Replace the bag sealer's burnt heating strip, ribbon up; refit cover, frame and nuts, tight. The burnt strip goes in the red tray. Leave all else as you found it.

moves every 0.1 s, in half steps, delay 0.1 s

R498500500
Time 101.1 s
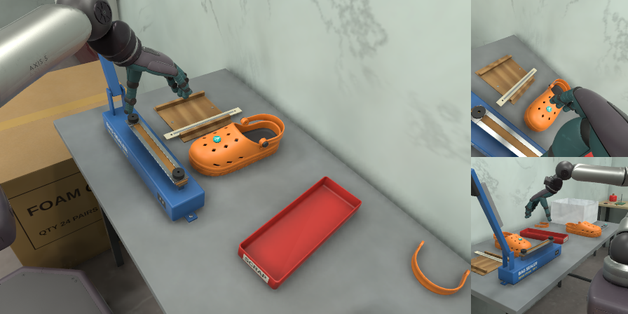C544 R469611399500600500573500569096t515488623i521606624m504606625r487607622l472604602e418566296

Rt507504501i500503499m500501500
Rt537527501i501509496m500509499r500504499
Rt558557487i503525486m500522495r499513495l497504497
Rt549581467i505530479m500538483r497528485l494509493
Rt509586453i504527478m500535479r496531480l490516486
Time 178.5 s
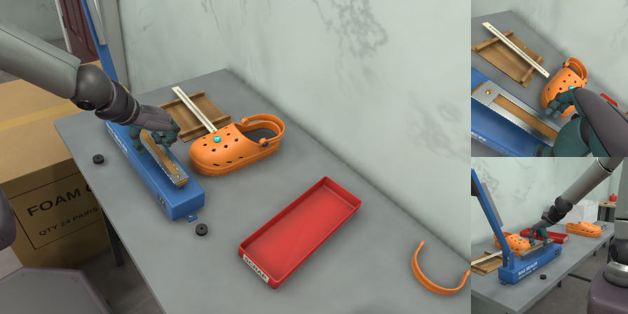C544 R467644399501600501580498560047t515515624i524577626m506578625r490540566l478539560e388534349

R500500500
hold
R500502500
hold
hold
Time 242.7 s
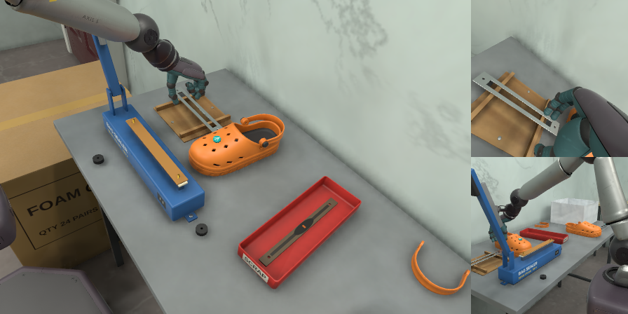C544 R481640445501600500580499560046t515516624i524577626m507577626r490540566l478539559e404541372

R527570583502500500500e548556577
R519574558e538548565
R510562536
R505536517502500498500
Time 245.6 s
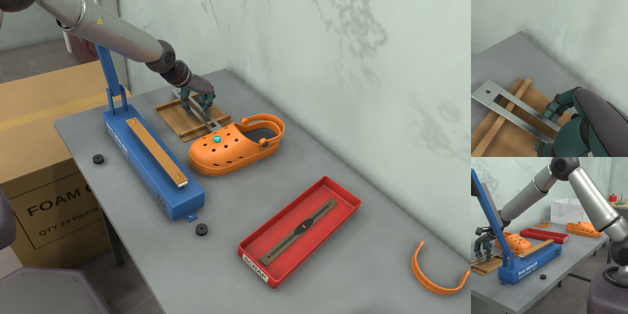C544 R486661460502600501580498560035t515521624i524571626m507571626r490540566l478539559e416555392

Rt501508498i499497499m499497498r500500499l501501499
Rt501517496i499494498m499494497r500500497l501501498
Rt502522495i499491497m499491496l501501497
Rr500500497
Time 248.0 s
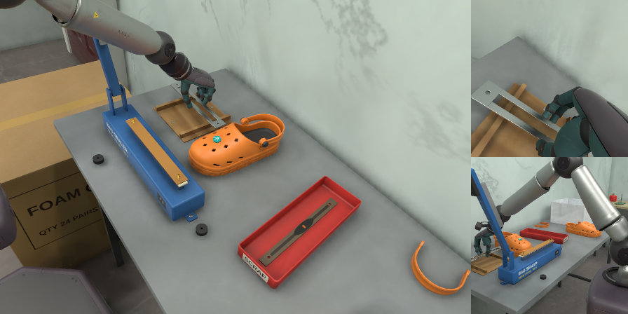C544 R486654460502600501580498560031t515523624i524568625m507569626r490541558l480538556e415553389

R488394464
R478422427
R470450398
R462478376
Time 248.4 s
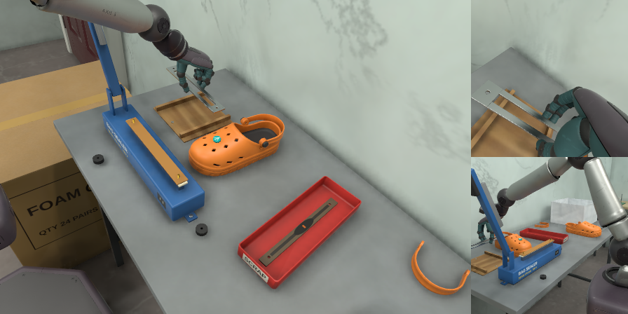C544 R484638453502600501580498560031t515523624i524568625m507569626r490541558l480538556e409545380

R459490368
R457496367
R457496367
R457496367
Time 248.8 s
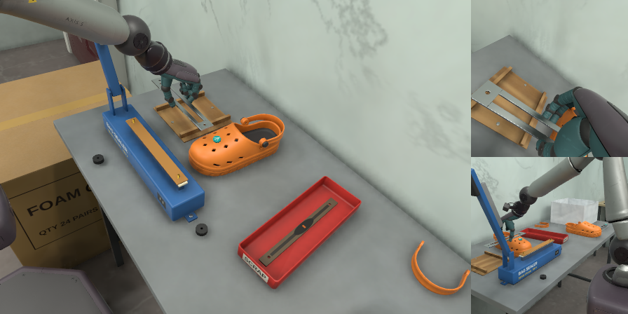C544 R477636431502600501580498560031t515523624i524568625m507569626r490541558l480538556e400538365

R459496366
R459496368497500504500
R462500374
R469512404498500502500
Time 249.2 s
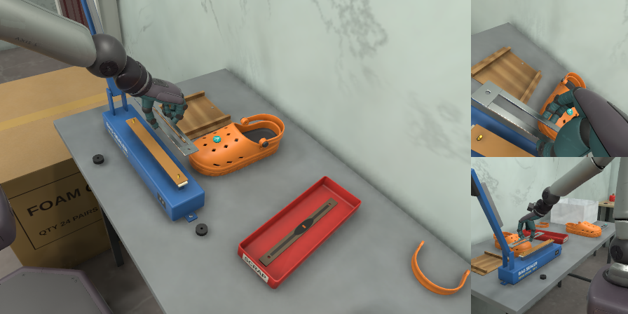C544 R470636409501600501580498560031t515523624i524568625m507569626r490541558l480538556e389534352

R480526438500500498500
R491524470
hold
hold
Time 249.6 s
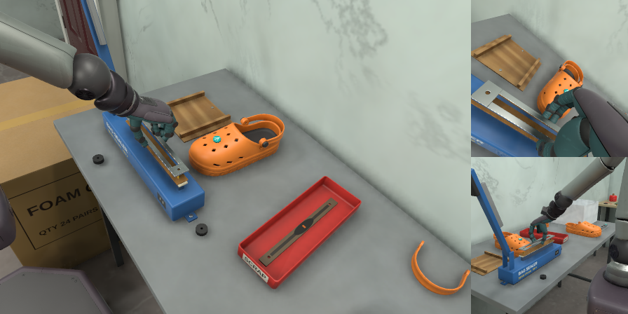C544 R467639399502600501580498560031t515523624i524568625m507569626r490541558l480538556e383533349

R498500498
hold
hold
R500502500498500502500
R500506500497502504500
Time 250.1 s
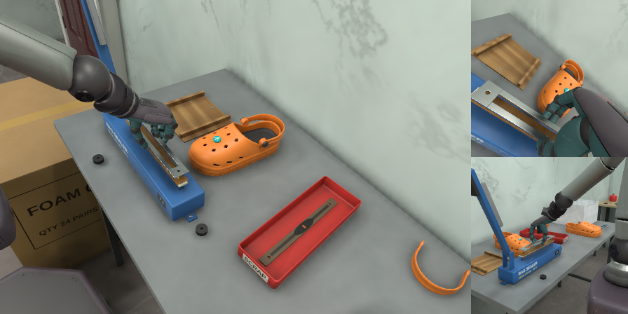C544 R467640398502600501580498560031t515523624i524568625m507569626r490541558l480538556e384533349

R500506500498502502500
R498506498500502498500
R498508498
R498510498
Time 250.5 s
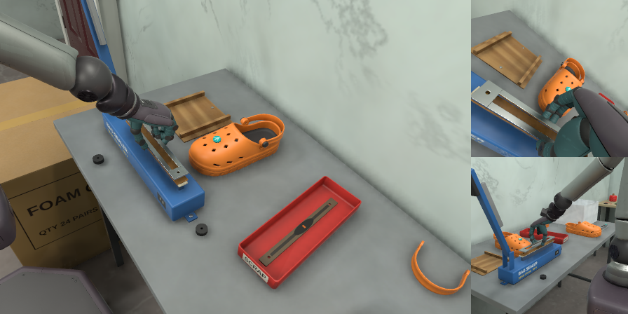C544 R467641398501600500581499559031t515523624i524568625m507569626r490541558l480538556e385533350

hold
R500504500
hold
hold
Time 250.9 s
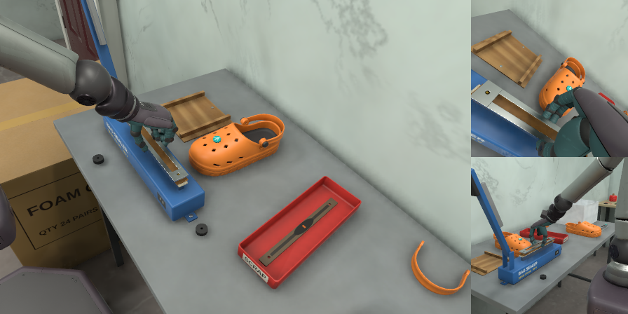C544 R467643399502600500581499559031t515523624i524568625m507569626r490541558l480538556e386534349

hold
R498502498
R498504498
R498508500
R500508500
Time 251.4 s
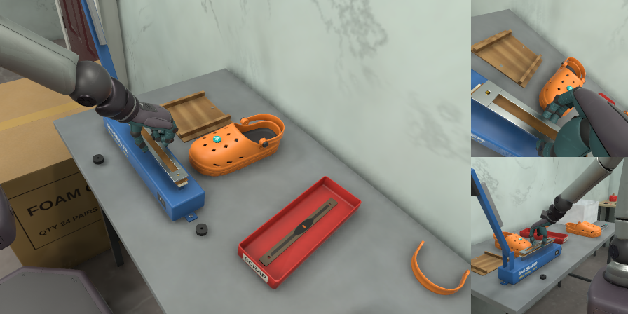C544 R467643398502600500581499559031t515523624i524568625m507569626r490541558l480538556e386534349

R500506500
hold
hold
hold
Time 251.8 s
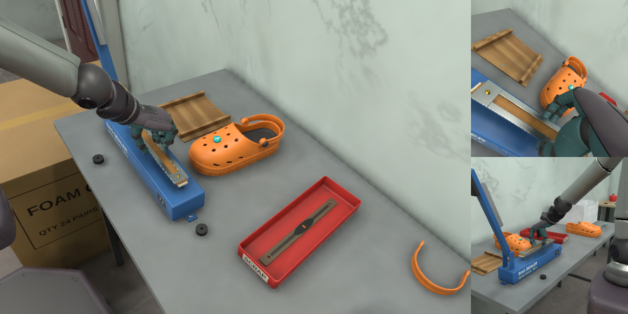C544 R467644399502600500581499559031t515523624i524568625m507569626r490541558l480538556e388534349

Rt501517496i499492498m500491497l500499501
Rt500507499i500497499m500496499
Rt500499500i500501500m500501500l500501500
Rt500497500i500503500m500503500l500501499
Rt500496500i500505500m500505500
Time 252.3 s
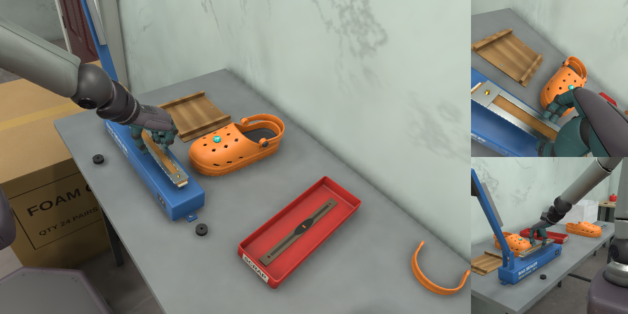C544 R467644399502600500581499559033t514522624i524569625m507569626r490541558l479537557e388534349

Rt500495500i500507500m500507500r500500502l500500501
Rt500498500i500504500m499504500r500500504l500501503
Rr500499503
Rt501501500
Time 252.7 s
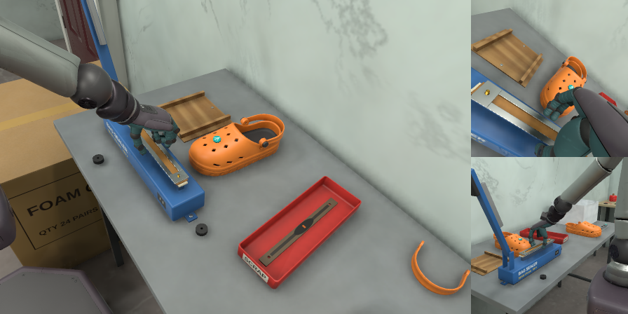C544 R467644399502600500581499559044t514517624i524576626m507576626r490541559l479538557e388534349

R496486499500496500500r500500502
R492468499500492500500r500500502l500500501
R478458500500474500500
R461462504500454500500r500500502
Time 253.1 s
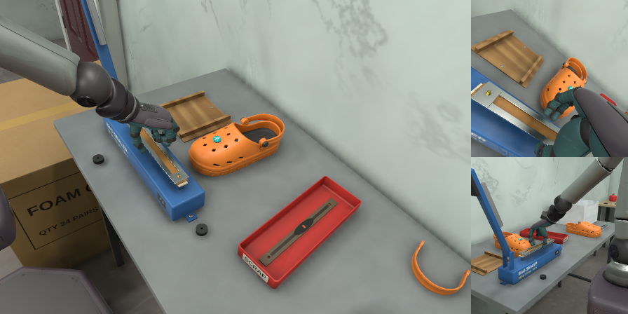C544 R466643399502600500580499561043t515518624i524576626m506576626r490541562l478539559e386534349

R446474507500436502500
R442486509500428502500r500500502
R440494508500426500500r500500502
R438498508500424500500
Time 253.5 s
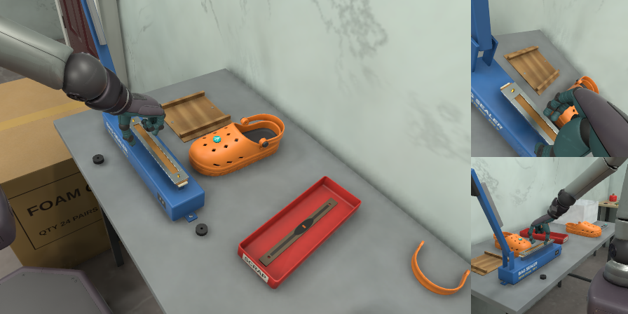C544 R459637400501600500557500582043t515518624i524576626m506576626r490541564l478539560e380533349

R436498508502424500500
R436500508500424502500
R438500508500424502500
R438500508500424502500
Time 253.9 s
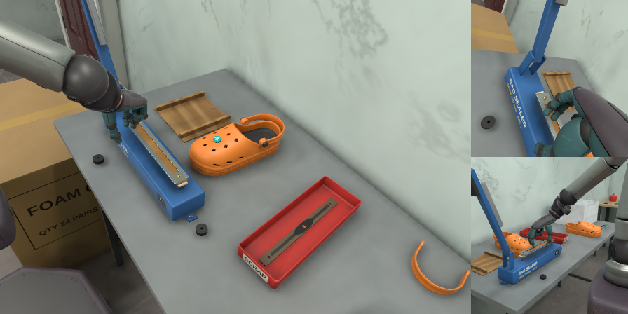C544 R448637401501600501517499599043t515518624i524576626m506576626r490541566l478539560e381533348

R438500508500424502500
R436500508500424502500
R438512508500426500500
R440528508500428500500
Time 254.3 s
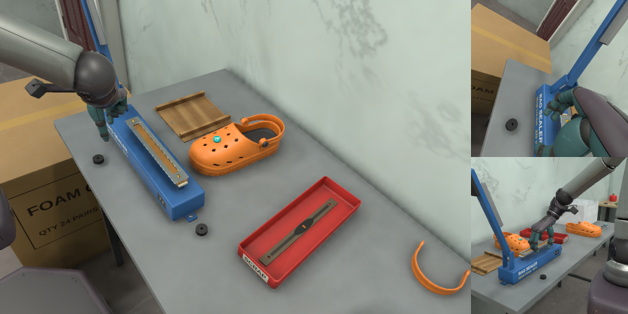C544 R437637403500600500472500596043t515518624i524576626m506576626r490541566l478539560e385533348

R452560506500444502500
R471590503500466502500
R488598500
R496584497
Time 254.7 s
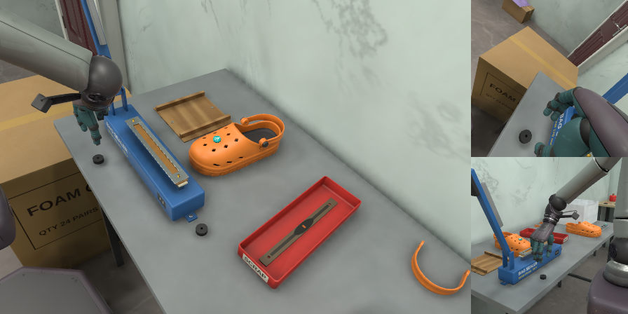C544 R429646405500600500441500580043t515518624i524576626m506576626r490541566l478539560e395535347

R500552498
R498526498
hold
hold
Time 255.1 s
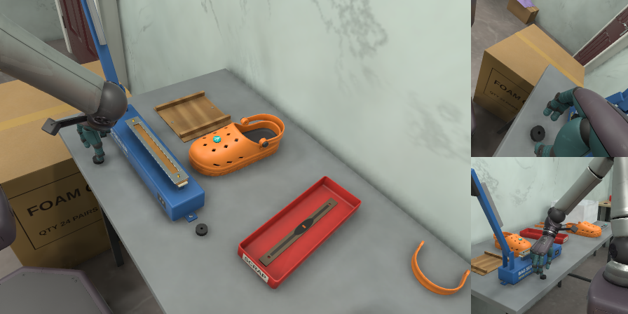C544 R429657404499600500439500580043t515518624i524576626m506576626r490541566l478539560e406539346

hold
R500512500498500498500
R500528500
R500538500
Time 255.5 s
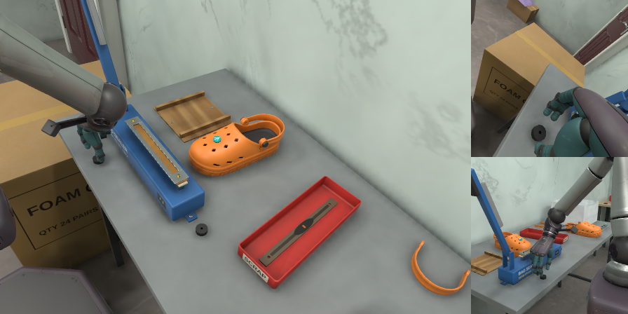C544 R429658404500600500440500580043t515518624i524576626m506576626r490541566l478539560e407539346

R500538498
R500524498e528514492
R498512498
hold
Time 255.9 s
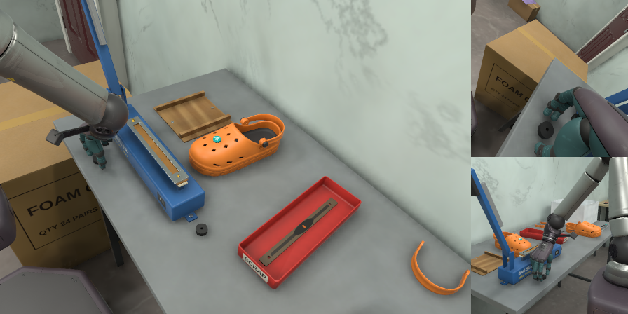C544 R429664404500600499440501580043t515518624i524576626m506576626r490541566l478539560e413541346

hold
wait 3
Rt500505500i500495500m500494499
hold
Ri500494500m500494500
